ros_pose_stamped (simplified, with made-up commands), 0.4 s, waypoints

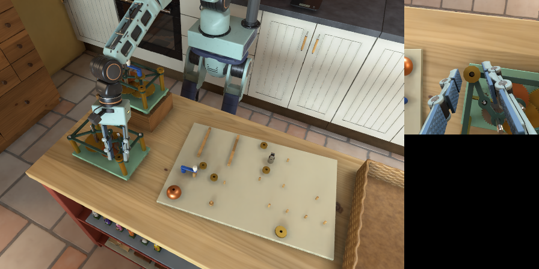R 761 -17 964, 32 12 -94, 37 -93 1, 38. Base. Camera 1120 446 1703, -58 -26 -77, -43 90 1
pose: {position: {x: 0.7611, y: -0.0170, z: 0.9638}, orientation: {x: -0.967, y: -0.188, z: -0.171, w: 0.029}}
gripper: {position: 0.0377}
base: {forward: 0.0000, left: 0.0000, turn_left: 0.000}

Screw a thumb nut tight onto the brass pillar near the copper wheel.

pose: {position: {x: 0.7632, y: -0.0194, z: 0.9622}, orientation: {x: -0.861, y: -0.479, z: -0.151, w: 0.082}}
base: {forward: 0.0000, left: -0.0001, turn_left: 0.000}
